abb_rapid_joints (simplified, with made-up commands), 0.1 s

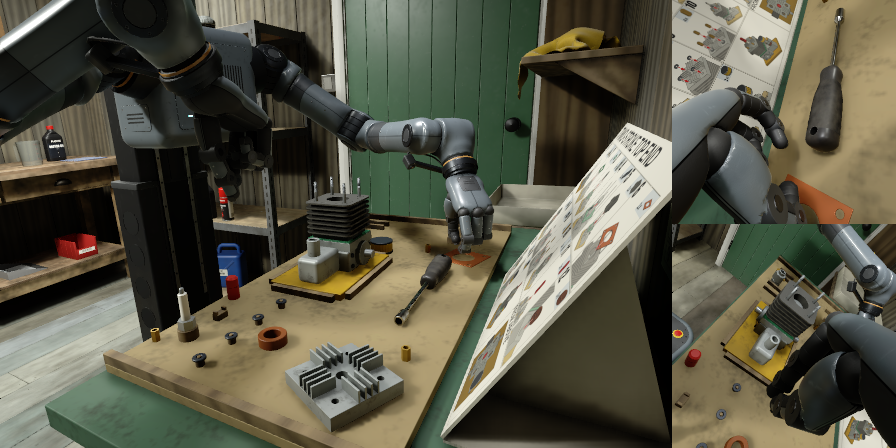R joints 16 63 1 114 105 -97 -55, 464 -289 215, 0 0 -100, -5 100 0, 0, tips 14 38 123, 24 48 124, 6 44 69, -13 42 61. L joints 42 32 -44 83 58 -57 -10, 650 72 46, -1 1 -100, -63 78 2, 19, tips 18 -22 108, 26 -71 109, 6 -44 75, -13 -40 67. Torso joints 670. Base. Camera 848 -650 301, -53 81 -26, 84 54 -5
T_ROB_R: MoveAbsJ [16.4,63.1,1.2,113.9,105.5,-96.6,-55.3], v10, fine, tool0;
T_ROB_R: g_MoveTo 0.0;
T_ROB_R: Set_thumb [14.5,38.3,122.6];
T_ROB_R: Set_index [23.6,48.2,124.1];
T_ROB_R: Set_middle [5.6,43.7,69.1];
T_ROB_R: Set_ring [-13.3,41.5,61.2];
T_ROB_L: MoveAbsJ [42.4,32.4,-44.3,82.6,57.6,-57.4,-9.5], v10, fine, tool0;
T_ROB_L: g_MoveTo 18.9;
T_ROB_L: Set_thumb [17.5,-21.9,107.6];
T_ROB_L: Set_index [26.1,-70.7,109.0];
T_ROB_L: Set_middle [5.6,-43.8,74.9];
T_ROB_L: Set_ring [-13.1,-40.3,66.6];
Set_torso [670.4];
Set_base [0.0,0.0,0.0];

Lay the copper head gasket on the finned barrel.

T_ROB_R: MoveAbsJ [16.3,63.1,1.2,113.9,105.5,-96.6,-55.3], v10, fine, tool0;
T_ROB_R: Set_thumb [15.5,42.1,121.7];
T_ROB_R: Set_index [23.6,50.4,124.0];
T_ROB_R: Set_middle [5.6,43.7,69.0];
T_ROB_R: Set_ring [-13.2,41.5,61.1];
T_ROB_L: MoveAbsJ [42.2,31.7,-44.0,78.7,58.4,-54.7,-11.8], v200, fine, tool0;
T_ROB_L: g_MoveTo 19.0;
T_ROB_L: Set_thumb [17.6,-21.6,107.7];
T_ROB_L: Set_index [26.6,-70.4,109.5];
T_ROB_L: Set_middle [5.6,-43.6,74.5];
T_ROB_L: Set_ring [-13.1,-40.3,66.7];
